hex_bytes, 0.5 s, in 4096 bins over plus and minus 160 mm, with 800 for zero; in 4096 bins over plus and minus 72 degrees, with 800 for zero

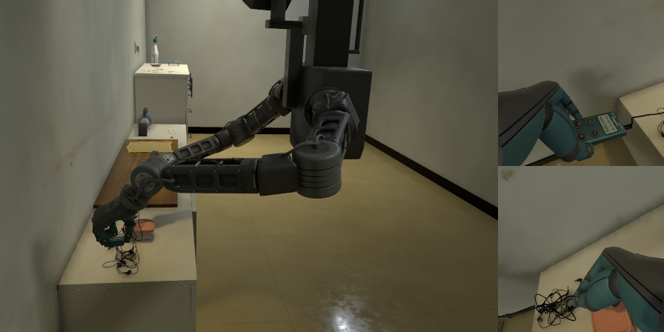R -366 593 1498, 17 36 -92, -90 44 1, 0, tips 15 41 125, 17 50 125, 6 45 63, -10 43 56. L -303 488 1011, 0 94 35, 98 -6 16, 25, tips 14 -20 124, 14 -75 125, 6 -45 63, -10 -43 55. Base. Camera 715, 1 28 96, 100 -4 0

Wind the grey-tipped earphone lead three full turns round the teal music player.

800800800800800800FE68008008008008008008008008008008008007E08017FD7FF807800E63800800800800800800800800800800800800800800800
